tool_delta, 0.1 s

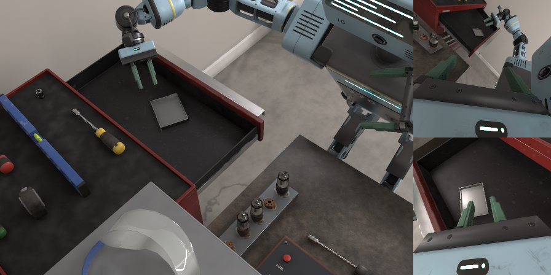R -264 954 963, 25 64 -73, -94 -1 -34, 36. L 308 742 656, -77 44 46, 29 -41 87, 110. Camera 1052, -7 79 61, 100 8 0

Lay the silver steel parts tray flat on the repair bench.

R491507507502500499500 L500500500
